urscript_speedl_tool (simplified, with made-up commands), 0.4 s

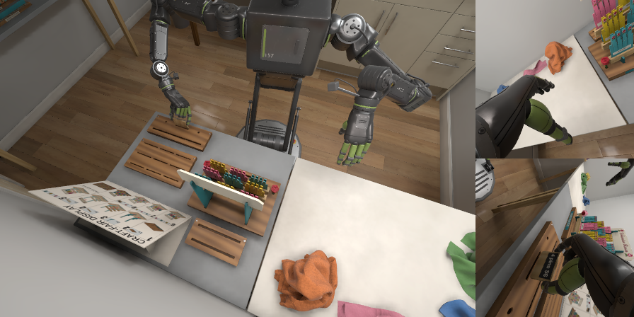R -296 805 629, -22 81 -54, 93 1 -37, 43, tips 15 8 125, 15 88 126, 7 44 65, -10 41 58, -21 40 53. L 323 640 376, 0 100 0, 21 0 98, 96, tips 15 12 123, 21 -106 124, 4 -106 125, -13 -107 122, -28 -104 102. Base. Camera 876, -3 88 47, 100 3 0

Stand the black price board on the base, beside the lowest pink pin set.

right: speedl(in_tool([-0.081, 0.157, -0.027, 0.00, 0.00, 0.00]), a=5)
right: rq_move(181)
right: set_thumb([0.000, 0.000, 0.000])
right: set_index([0.000, 0.000, 0.000])
right: set_middle([0.000, 0.001, -0.004])
right: set_ring([-0.001, 0.002, -0.004])
right: set_little([-0.001, 0.002, -0.002])
left: speedl(in_tool([0.000, 0.001, 0.000, 0.00, 0.00, 0.00]), a=5)
left: rq_move(0)
left: set_thumb([0.000, 0.000, 0.000])
left: set_index([0.000, 0.000, 0.000])
left: set_middle([0.000, 0.000, 0.000])
left: set_ring([0.000, 0.000, 0.000])
left: set_little([0.000, 0.000, 0.000])
set_base([0.000, 0.000, 0.000])
